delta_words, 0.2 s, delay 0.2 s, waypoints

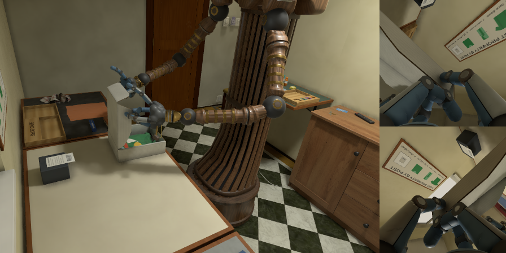R -375 527 1313, -44 4 -90, 90 0 -44, 0, tips 0 -4 174, -26 0 114, 0 13 181, -140 0 161. L -244 528 1079, -100 3 1, -1 0 -100, 0, tips 0 5 174, -26 0 113, 0 -12 180, -139 0 161. Base. Camera 1568, 4 47 88, 100 -9 0

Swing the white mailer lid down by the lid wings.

R left 1 away 1 tipaway 0 open 1t500501501i501500500m500489494r500500500 L right 0 ccw 1t500488492i500500500m501513493r499500499 B500499500
